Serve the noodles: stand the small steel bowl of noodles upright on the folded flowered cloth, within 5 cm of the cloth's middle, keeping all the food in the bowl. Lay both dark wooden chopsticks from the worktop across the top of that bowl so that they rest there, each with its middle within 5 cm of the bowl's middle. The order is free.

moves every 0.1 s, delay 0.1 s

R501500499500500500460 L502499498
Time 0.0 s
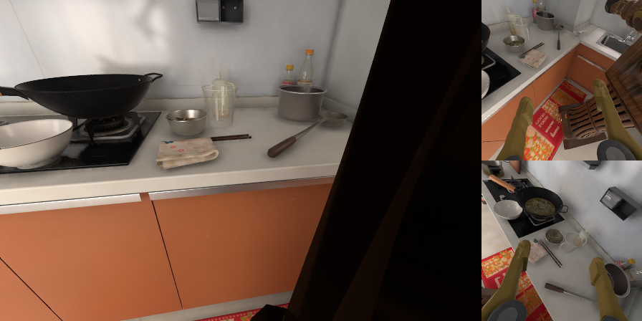C530 R515456365438558554562494578100e603479327 L420491275568553551573461444100e438415211

R499502500500499500460
R495508502501498499460
R489519506502495497460
R483529509503493496471
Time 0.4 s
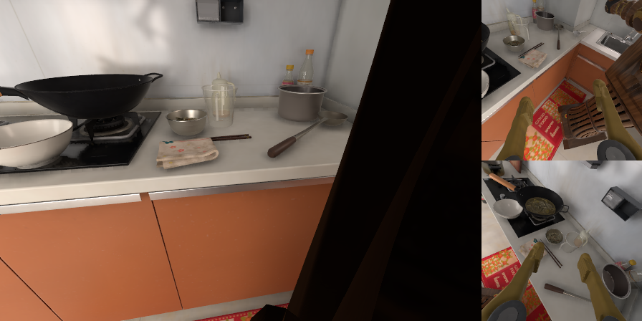C530 R513459366438558553560493579039e603480326 L420491275568553551573461444100e438415211

R477538513504491495500
R472544515504490494500
R470547516505489494500
R469549516505488494500
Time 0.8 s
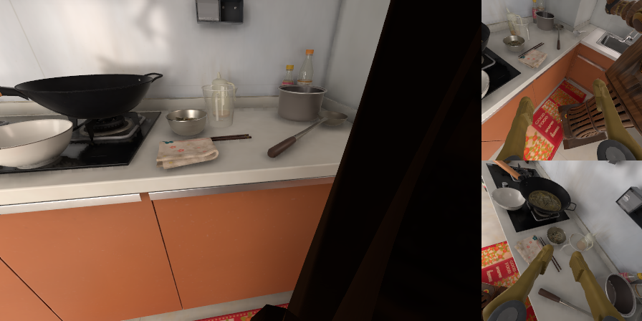C530 R505472371436560549552486585030e604481326 L420491275568553551573461444100e438415211

R469549516505488494500
R470549517505488493500
R469550517505488493500
R469550517505488493500
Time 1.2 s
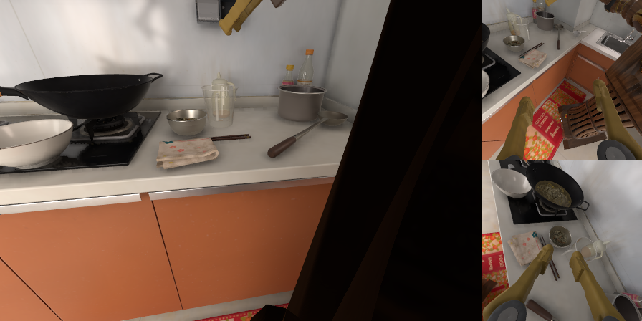C530 R493489377435563543537477590030e601478328 L420491275567553551573461444100e438415211

R469550517505488494500
R470549516505488494500
R470549516506488494500
R469549517506489493500
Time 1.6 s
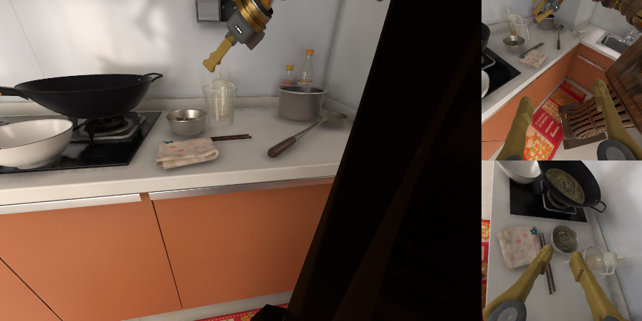C530 R482507383434566537522470593030e594473334 L420491275567553551573461444100e438415211

R469549517506489493500
R469549516505488493500
R471547515505489494500e435494523
R473542513505490494500e436500519
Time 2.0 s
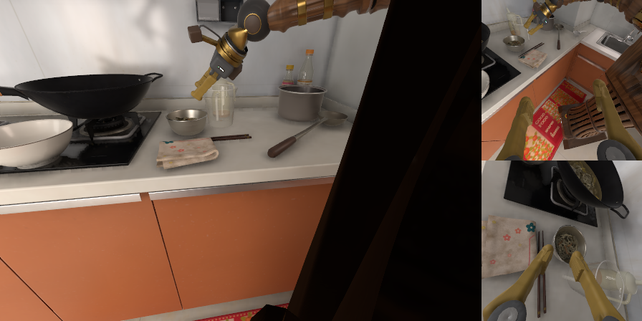C530 R471525389435569531505463593030e580468342 L420491275567553551573461444100e438415211

R478534509504492495500
R484525506503493497500
R490514503 L502499499
hold
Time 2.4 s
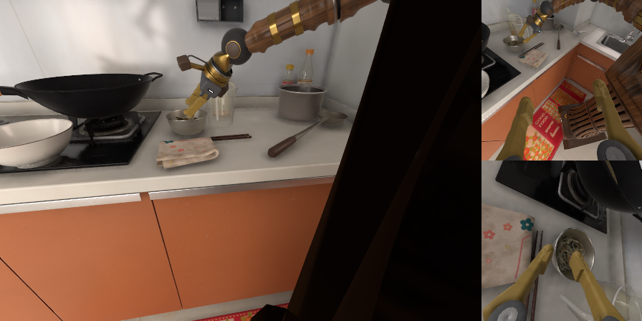C530 R459540394435572526491459591030e562471349 L420493274566553553575461446100e439417210

hold
R502499497500500499500
R502499497
hold
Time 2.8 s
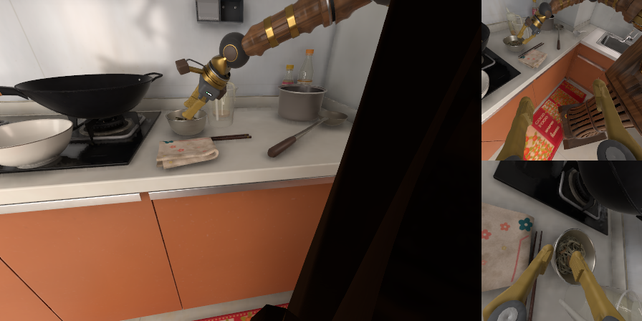C530 R462538394436572527493459591030e564468346 L421491276568553551573461444100e438415211

hold
R500504498
R497512499
R494521500
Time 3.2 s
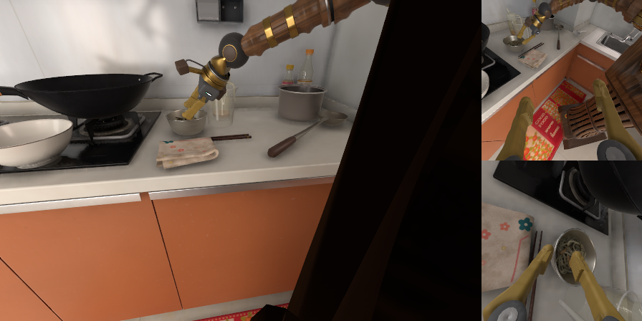C530 R462539394436572527493459591030e563469347 L421491275568553551573461444100e438415211

R492526501501501500500
R492525501
R493521500
R496514498
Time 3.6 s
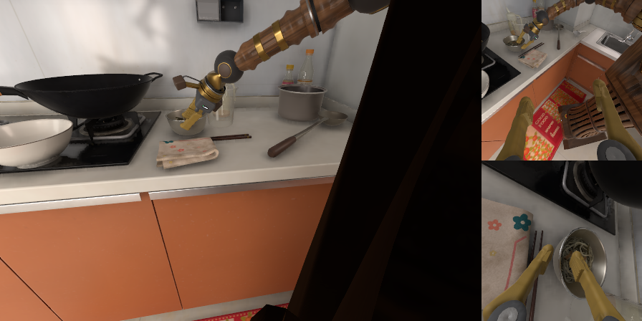C530 R459547396437572528493459591030e557471347 L421491275568553551573461444100e438415211

R499507497
hold
hold
R502498496500500500470
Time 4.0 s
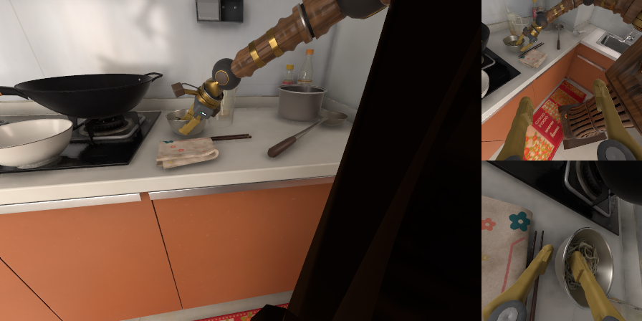C530 R457551396436572528493459591030e554473348 L421491275568553551573461444100e438415211

hold
hold
hold
hold
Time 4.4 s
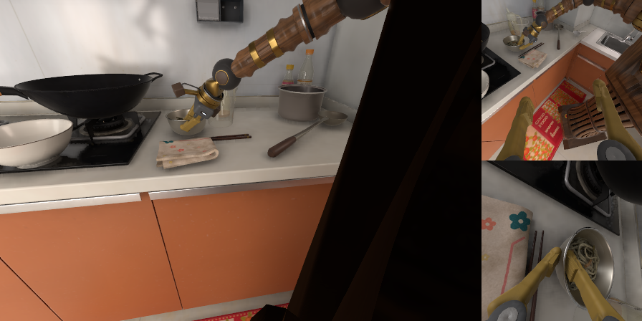C530 R457551396436572528493459591003e554473348 L420491275568553551573461444100e438415211

hold
hold
R502492496
R502485495
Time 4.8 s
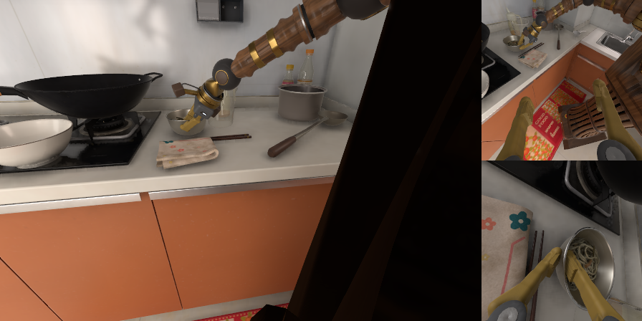C530 R457551396437572528493459591003e554473348 L420491275568553551573461444100e438415211

R503477494
R504472490
R505471488
R506476486
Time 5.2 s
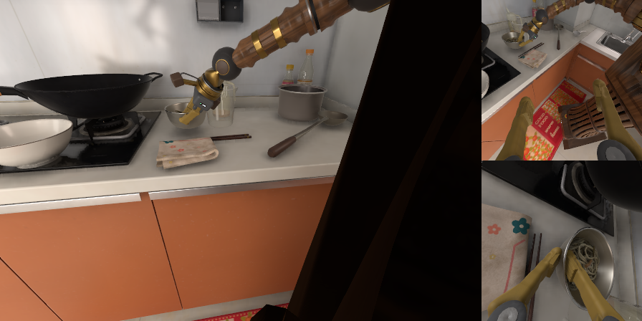C530 R458542394436572528493459591003e558469347 L420491275568553551573461444100e438415211

R505484488
R504491492
hold
hold
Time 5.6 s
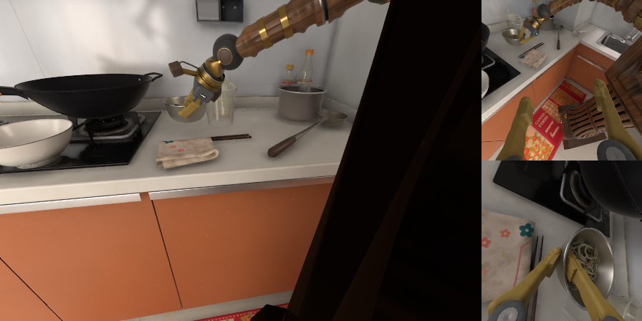C530 R459539392437572528493459591003e561468347 L420491276568553551573461444100e438415211

hold
hold
hold
R502498497
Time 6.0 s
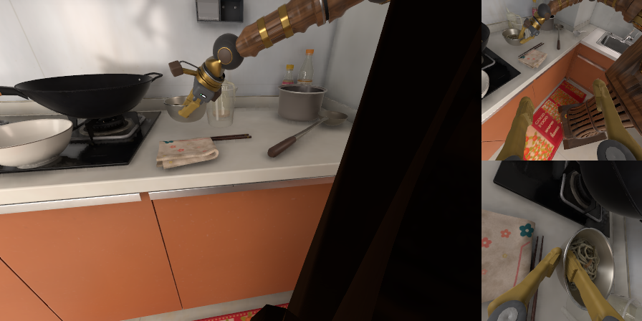C530 R459539392437572528493459591003e561468347 L420491275568553551573461444100e438415211

R502497496501500500500
hold
hold
hold
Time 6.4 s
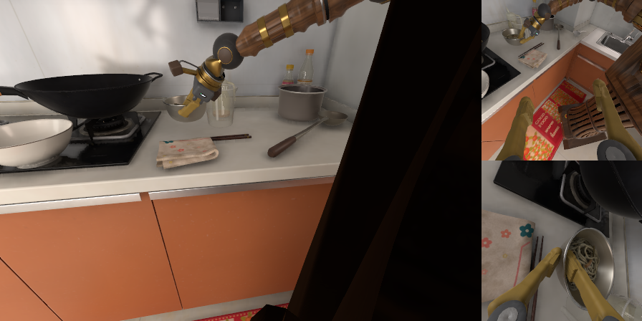C530 R459538392436572528493459591003e561467347 L421491275568553551573461444100e438415211

R505499491501498500500
R507499483501495500500
R512500473501490500500
R514500465501487500500
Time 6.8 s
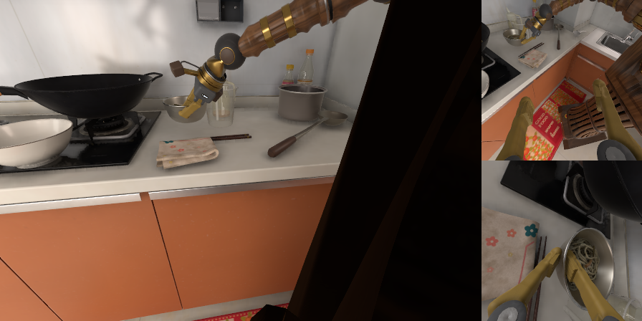C530 R461538388435572525488458590003e564468346 L421491275568553551573461444100e438415211

R516501459501485500500
R517501456501483500500
R517501455501483500500
R518501455501483500500
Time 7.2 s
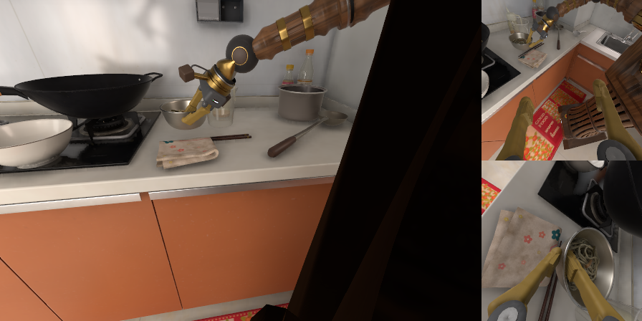C530 R466539374431572513472457586003e573469344 L420491275568553551573461444100e438415211

R517502455500483500500
R517504457500484500500
R515509463500487500500
R512514471500490500500
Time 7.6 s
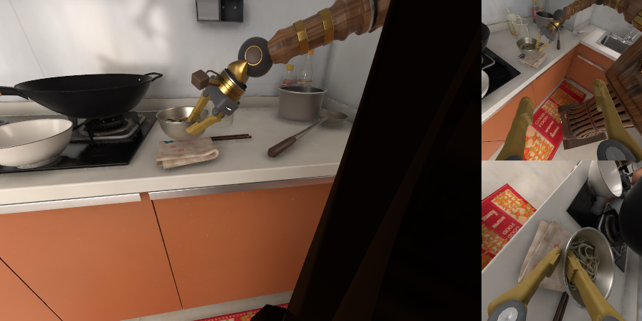C530 R471541360430571500456457579003e581471341 L420491275568553551573461444100e438415211

R509516480
R506515487
R504509493
R502504496
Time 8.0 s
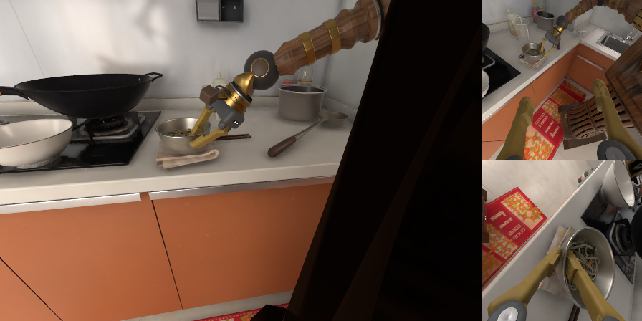C530 R473546355430572496452457577003e581472341 L420491275568553551573461444100e438415211

hold
hold
hold
R501499498500500500520
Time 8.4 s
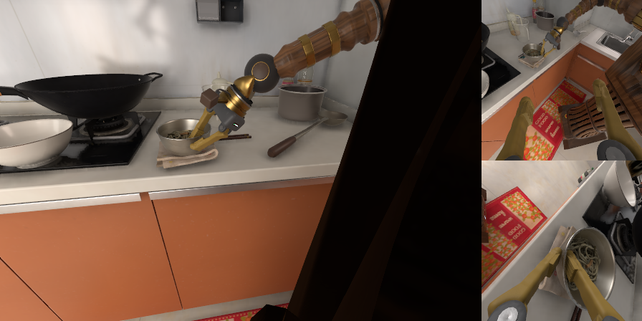C530 R473547355430571497452457577002e581473341 L420491275568553551573461444100e438415211

hold
hold
R502499497
R502498497
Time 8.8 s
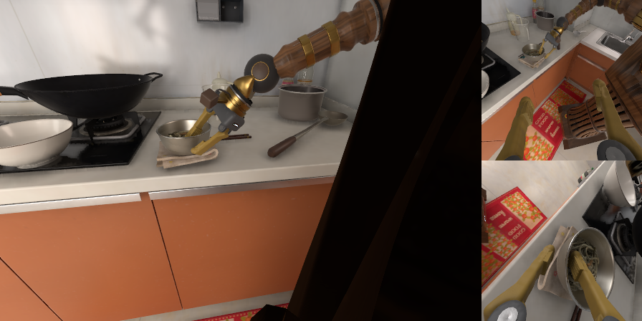C530 R473547355430571497452457577026e581473341 L420491275568553551573461444100e438415211

R504491497500500499500
R506482499500500499511
R510469503498500499500
R514462510496502499500
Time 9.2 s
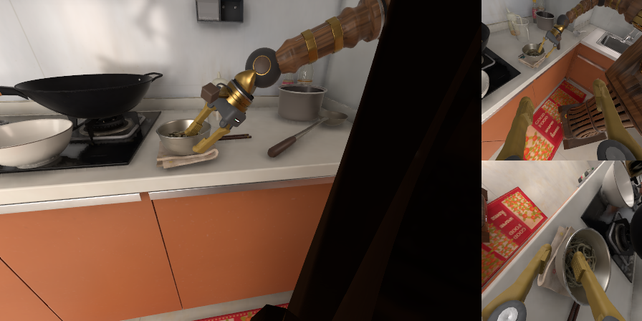C530 R475542356431572496452458577037e584472340 L421491275568553551573461444100e438415211

R519464525491505499500
R524474540487508498500
R526490550483510498500
R526503554482512498500
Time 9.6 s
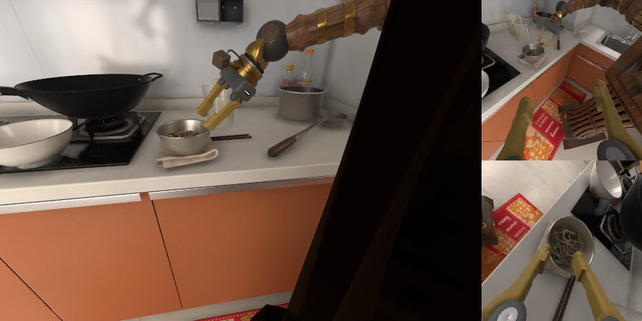C530 R481533366432573493457467584037e588472338 L420491276568553551573461444100e438415211

R526515553483512498500
R525522552484512499500
R523526547485511499500
R521526541487510499500
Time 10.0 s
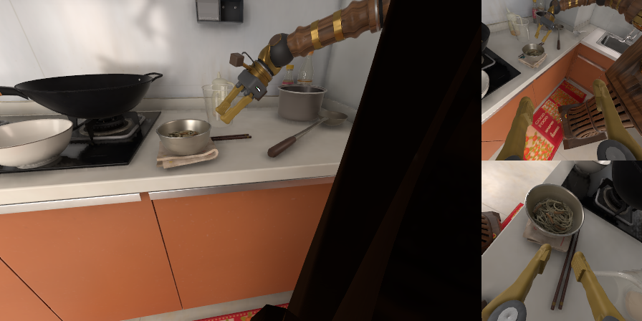C530 R490540387432572486470490595037e580472342 L421491275567553551573461444100e438415211

R516520531490508499500e455516514
R512513521493505499500e462518510
R507507510496503499500
hold
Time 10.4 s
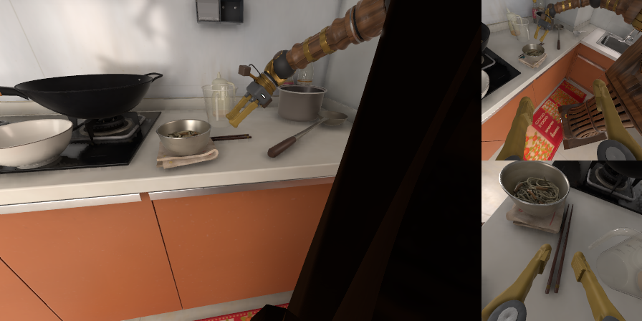C530 R494546396431571483476500597037e573475344 L421491275567553551573461444100e438415211

hold
hold
R499504498
R495510498
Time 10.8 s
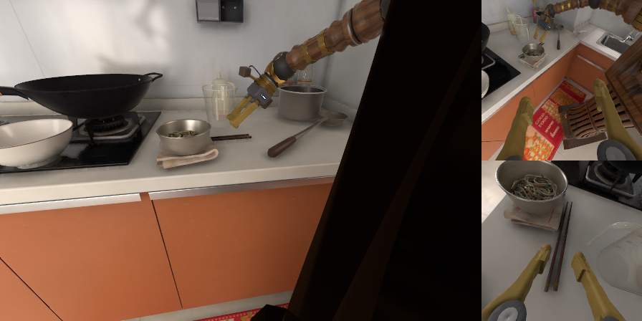C530 R494547397431571484477500597037e572477344 L421491275568553551573461444100e438415211

R490518496e470519505
R487522496501501500500e469524505
R489524495e470524503
R493521496e472523502
